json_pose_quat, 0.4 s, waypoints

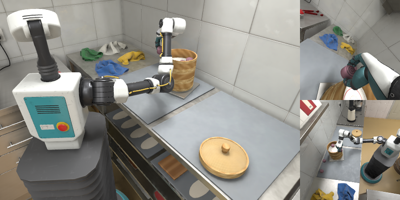R 509 -476 289, 16 5 -99, 88 44 16, 36, tips 15 20 124, 24 72 125, 6 71 125, -10 41 59, -21 41 53. Base. Camera -687 -331 759, 81 -5 -58, -6 -100 1
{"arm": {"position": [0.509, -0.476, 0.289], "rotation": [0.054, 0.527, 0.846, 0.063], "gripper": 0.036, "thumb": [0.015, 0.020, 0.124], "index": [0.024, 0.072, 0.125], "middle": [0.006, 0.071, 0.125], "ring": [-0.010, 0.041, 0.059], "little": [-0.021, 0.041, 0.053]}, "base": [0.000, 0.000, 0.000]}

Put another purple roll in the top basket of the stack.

{"arm": {"position": [0.497, -0.543, 0.302], "rotation": [0.028, 0.545, 0.837, 0.041], "gripper": 0.021, "thumb": [0.015, 0.026, 0.123], "index": [0.024, 0.068, 0.124], "middle": [0.006, 0.069, 0.125], "ring": [-0.011, 0.041, 0.059]}}
